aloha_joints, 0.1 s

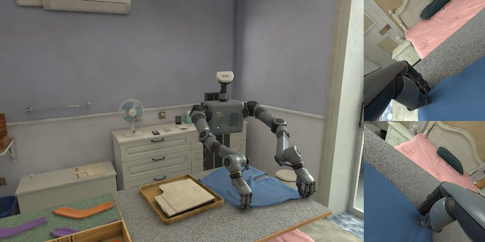R joints 62 15 -29 34 32 -51 14, 805 -182 851, 0 0 -100, 99 10 0, 5, tips 17 33 124, 24 54 125, 6 55 125, -13 55 121. L joints 69 29 -76 50 50 -50 61, 791 158 851, 0 0 -100, -98 -19 0, 3, tips 16 -34 124, 24 -54 125, 6 -53 125, -13 -54 121. Torso joints 638. Base. Camera 1814 -698 1541, -95 20 -22, 21 98 -3
[1.208, 0.504, -1.332, 0.870, 0.866, -0.881, 1.065, 0.04, 0.016, -0.034, 0.124, 0.024, -0.054, 0.125, 0.006, -0.053, 0.125, -0.013, -0.054, 0.121, 1.075, 0.269, -0.501, 0.587, 0.561, -0.886, 0.248, 0.05, 0.017, 0.033, 0.124, 0.024, 0.054, 0.125, 0.006, 0.055, 0.125, -0.013, 0.055, 0.121, 0.638, 0.000, 0.000, 0.000]

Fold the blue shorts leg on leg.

[1.208, 0.490, -1.334, 0.846, 0.870, -0.872, 1.057, 0.00, 0.016, -0.042, 0.123, 0.023, -0.047, 0.123, 0.006, -0.047, 0.124, -0.013, -0.049, 0.121, 1.086, 0.261, -0.505, 0.556, 0.569, -0.869, 0.240, 0.00, 0.017, 0.040, 0.123, 0.023, 0.048, 0.123, 0.006, 0.049, 0.124, -0.012, 0.049, 0.121, 0.638, 0.000, 0.000, 0.000]
